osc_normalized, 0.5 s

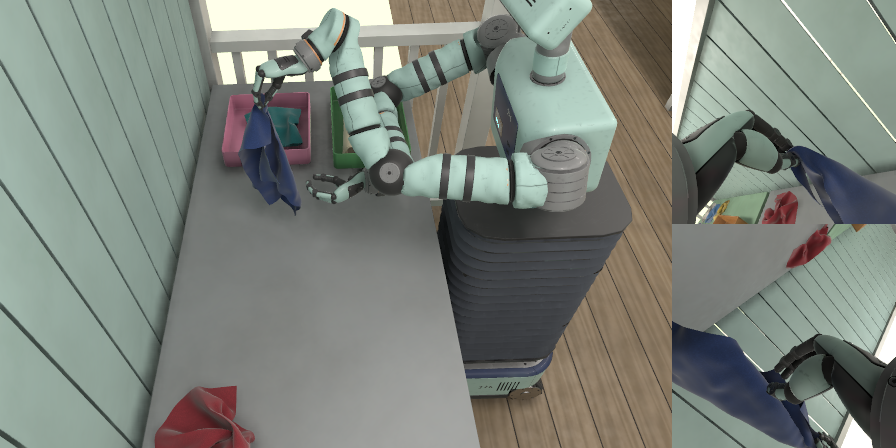R 530 62 204, 87 -49 0, 49 87 -1, 16, tips 13 25 105, 18 54 106, 4 54 105. L 628 37 414, 45 16 -88, -77 -44 -47, 0, tips 13 -31 105, 18 -42 105, 3 -40 107. Base. Camera 482 920 1067, 0 -65 -76, -100 2 -2

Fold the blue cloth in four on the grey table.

[0.161, 0.144, 0.044, -0.094, -0.162, -0.154, 0.62, 0.000, 0.000, 0.000, 0.000, 0.000, 0.000, 0.000, 0.000, 0.000, 0.000, 0.002, 0.000, 0.000, 0.000, 0.000, 1.00, 0.000, 0.000, 0.000, 0.000, 0.000, 0.000, 0.000, 0.000, 0.000, 0.000, 0.000, 0.000]
